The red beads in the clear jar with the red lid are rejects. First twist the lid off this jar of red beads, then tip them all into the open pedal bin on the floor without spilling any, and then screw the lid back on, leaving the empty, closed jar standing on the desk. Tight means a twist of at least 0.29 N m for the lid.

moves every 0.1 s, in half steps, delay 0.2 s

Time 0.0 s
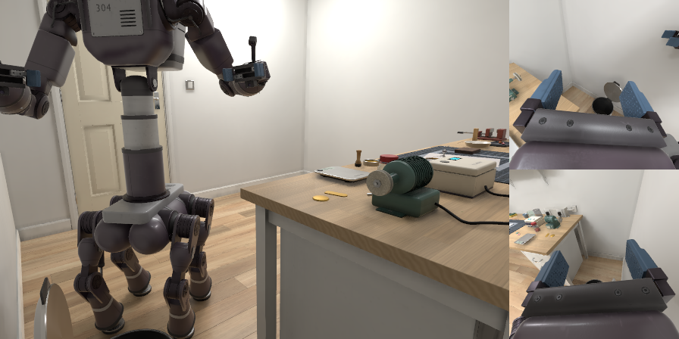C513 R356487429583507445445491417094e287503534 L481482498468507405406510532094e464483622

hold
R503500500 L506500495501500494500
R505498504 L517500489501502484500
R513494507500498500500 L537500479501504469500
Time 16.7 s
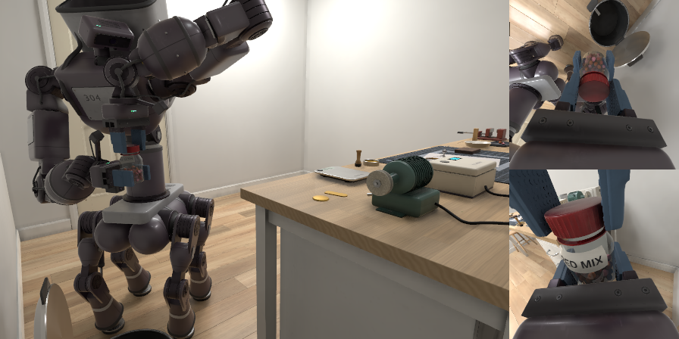C513 R423548434595500469469501405052e317575503 L418533437500600500470500404044e491450463

L498498497498384501500e504500502
L499498498498384501500
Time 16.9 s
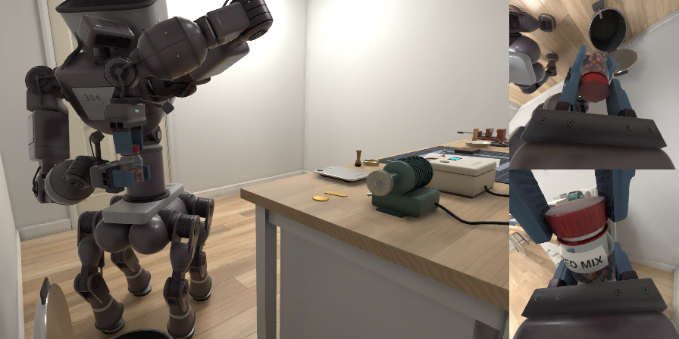C513 R423548434595500469469501405052e317575503 L418533437501600501511500401044e491449463

L500498497500382503500
L498498497500382503500
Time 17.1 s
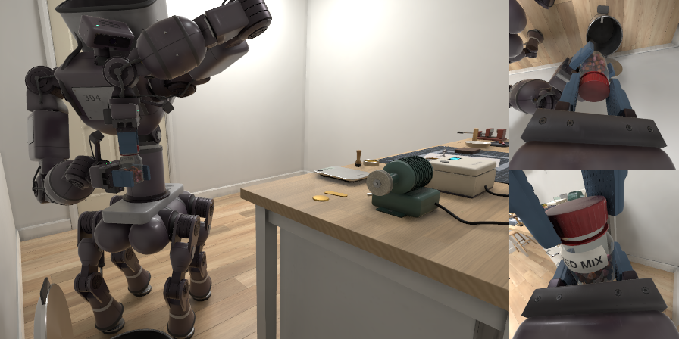C513 R423548434595500469469501405052e317575503 L418533437501600500549500413044e491450463

L499498496498384501500e504500502
L498498497498384501500
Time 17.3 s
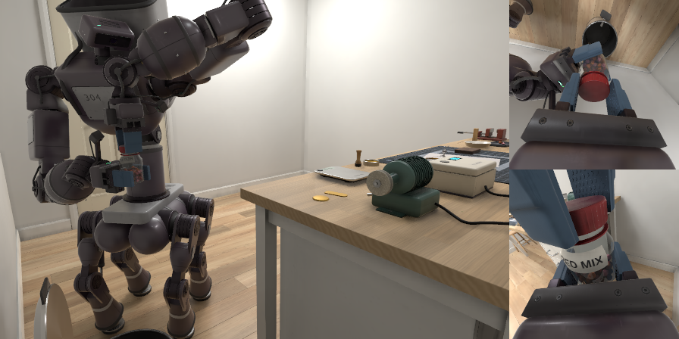C513 R423548434595501469469501405052e317575503 L418533437501600501580500440044e491449463

L499498496498382501500
L499496496497382502500
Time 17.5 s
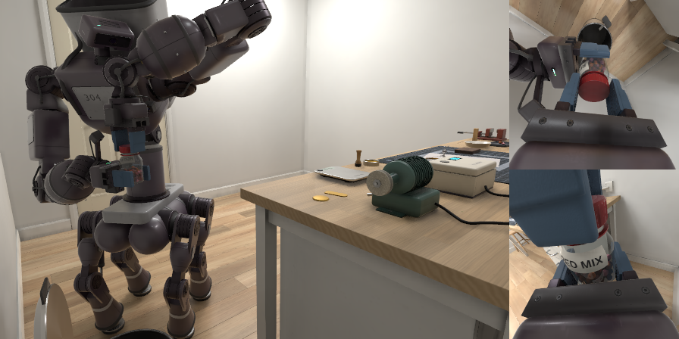C513 R423548434595501469469501405052e317575503 L418533437501600501597499475044e490449463

L499496496497382502500e504496505
L500498497497384502500
